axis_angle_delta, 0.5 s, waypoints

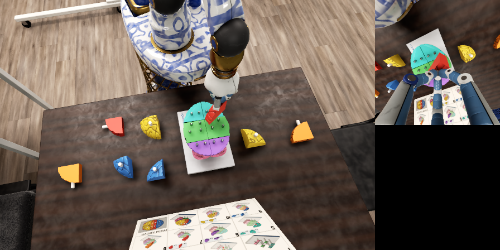R 379 15 990, 0 1 -100, 94 35 1, 6, tips 0 -9 147, 9 5 146, -12 7 147. Base. Camera 635 -189 1566, -36 14 -92, 43 90 -3

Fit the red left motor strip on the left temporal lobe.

position: -0.3 -6.4 -0.7; rotation: -0.01 0.01 -1.00 32.9; gripper: 0.3; thumb: 0.0 1.6 -0.9; index: -2.0 -1.0 -1.3; middle: 2.1 -1.4 -1.5
base: 0.0 0.0 0.0
